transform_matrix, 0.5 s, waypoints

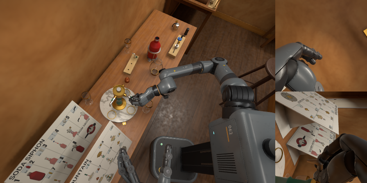R 515 -255 221, 76 -24 -61, 40 91 15, 5, tips 16 36 123, 24 57 125, 6 58 124, -14 43 56. L 477 54 616, 20 -98 7, -98 -20 -2, 96, tips 17 13 122, 29 -106 123, 6 -107 125, -18 -107 121. Base. Camera 537 83 1012, -5 -44 -90, -99 -9 10
right matrix: -0.515 0.398 0.759 0.515 0.353 0.906 -0.235 -0.255 -0.781 0.147 -0.607 0.221; gripper: 0.005; thumb: 0.016 0.036 0.123; index: 0.024 0.057 0.125; middle: 0.006 0.058 0.124; ring: -0.014 0.043 0.056
left matrix: -0.029 -0.980 0.198 0.477 0.062 -0.199 -0.978 0.054 0.998 -0.016 0.067 0.616; gripper: 0.096; thumb: 0.017 0.013 0.122; index: 0.029 -0.106 0.123; middle: 0.006 -0.107 0.125; ring: -0.018 -0.107 0.121
base: 0.000 0.000 0.000

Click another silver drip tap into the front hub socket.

right matrix: -0.473 0.390 0.790 0.524 0.340 0.908 -0.244 -0.260 -0.812 0.153 -0.563 0.219; gripper: 0.000; thumb: 0.020 0.060 0.113; index: 0.023 0.044 0.120; middle: 0.006 0.047 0.118; ring: -0.014 0.043 0.057
left matrix: -0.029 -0.980 0.198 0.477 0.062 -0.199 -0.978 0.054 0.998 -0.016 0.067 0.617
